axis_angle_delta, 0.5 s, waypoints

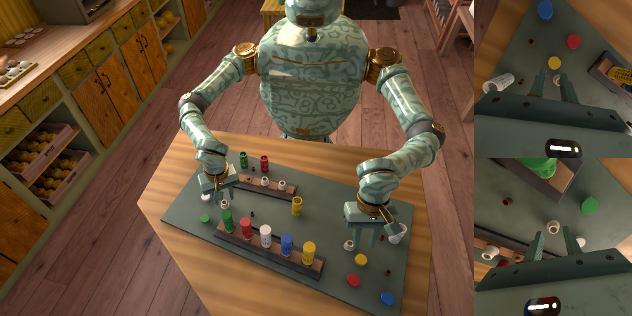R 630 -183 56, -1 0 -100, 59 -81 0, 38. L 691 228 76, 27 7 -96, 24 -97 0, 28. Base. Camera 1092 89 808, -62 -27 -74, -29 95 -11

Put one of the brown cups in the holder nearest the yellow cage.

right position: 0.0 0.0 0.0; rotation: -0.70 0.55 -0.47 0.1
left position: 3.7 6.9 -2.4; rotation: 0.12 -0.46 -0.88 8.2
base: 0.0 0.0 0.0
